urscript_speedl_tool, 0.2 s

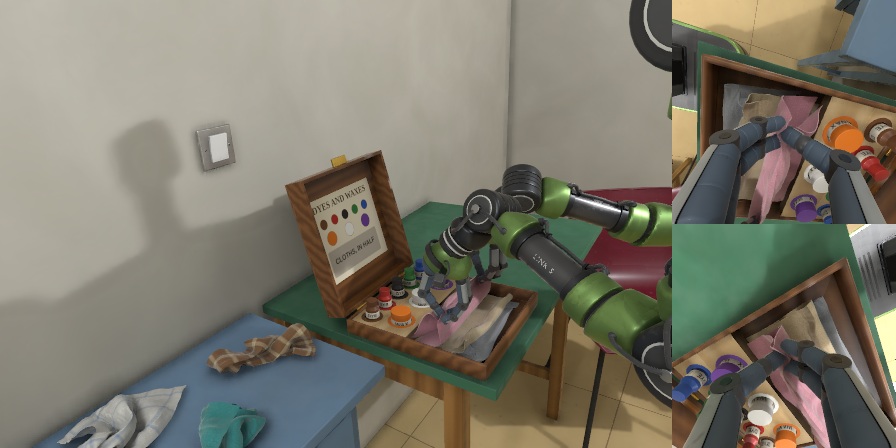R 288 499 943, -6 100 5, 46 8 -89, 0, tips 0 -7 145, 12 5 147, -12 4 146. L 163 495 791, -6 100 6, -88 -8 47, 0, tips 0 5 142, 12 -7 145, -12 -8 145. Base. Camera 1357, -3 34 94, 100 10 0

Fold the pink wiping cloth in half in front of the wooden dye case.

speedl(in_tool([0.016, 0.041, 0.027, 0.06, -0.01, 0.00]), a=5) # right
rq_move(255) # right
set_thumb([0.000, 0.000, 0.000]) # right
set_index([0.000, 0.000, 0.000]) # right
set_middle([0.000, 0.000, 0.000]) # right
speedl(in_tool([0.007, -0.040, 0.033, -0.08, -0.04, 0.00]), a=5) # left
rq_move(255) # left
set_thumb([0.000, 0.000, 0.000]) # left
set_index([0.000, 0.000, 0.000]) # left
set_middle([0.000, 0.000, 0.000]) # left
set_base([0.000, 0.000, 0.00])
